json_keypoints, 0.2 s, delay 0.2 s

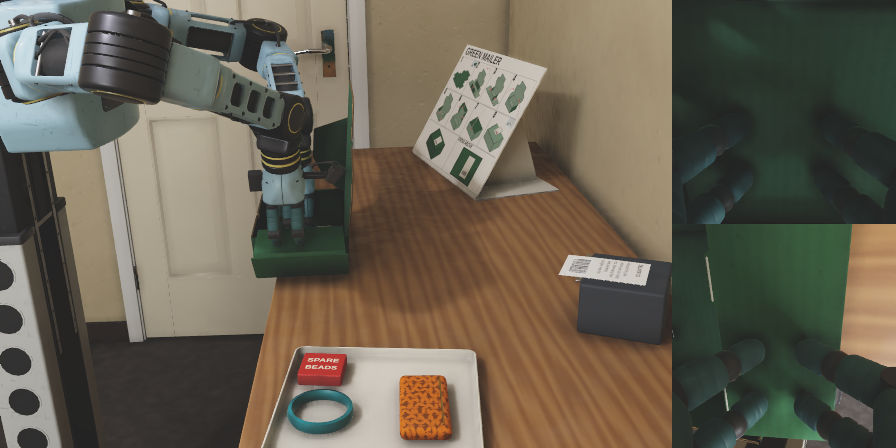R 396 -129 83, -1 27 -96, 4 -96 -27, 16, tips 18 -18 129, 19 14 127, -19 14 127, -19 -18 129. L 397 55 17, 0 0 -100, 5 -100 0, 40, tips 18 28 131, 19 -28 131, -19 -28 131, -19 27 131. Base. Camera 530 -1318 534, -4 94 -34, 100 3 -5
{"right": {"points": [396.6, -161.3, 198.4, 395.0, -111.8, 87.6, 396.4, -146.7, 77.9], "thumb": [18.4, -18.4, 129.3], "index": [18.6, 14.0, 127.2], "middle": [-18.6, 13.8, 127.1], "ring": [-18.6, -18.3, 129.2]}, "left": {"points": [396.5, 54.6, 137.3, 398.5, 24.8, 17.3, 395.5, 84.7, 17.4], "thumb": [18.1, 28.3, 130.9], "index": [18.6, -27.9, 130.8], "middle": [-18.6, -27.6, 130.8], "ring": [-18.6, 27.5, 130.8]}, "base": [0.0, 0.0, 0.000]}

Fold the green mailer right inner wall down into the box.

{"right": {"points": [397.4, -160.5, 181.5, 394.2, -104.9, 72.3, 396.0, -153.5, 59.1], "thumb": [18.4, -20.4, 130.3], "index": [18.6, 26.1, 132.2], "middle": [-18.6, 26.8, 132.1], "ring": [-18.6, -19.4, 130.2]}, "left": {"points": [395.9, 55.6, 127.7, 397.2, 27.1, 7.3, 394.3, 87.7, 8.2], "thumb": [17.7, 28.2, 131.2], "index": [18.6, -28.3, 130.8], "middle": [-18.6, -33.6, 132.8], "ring": [-18.6, 27.4, 131.8]}, "base": [0.0, 0.1, 0.000]}
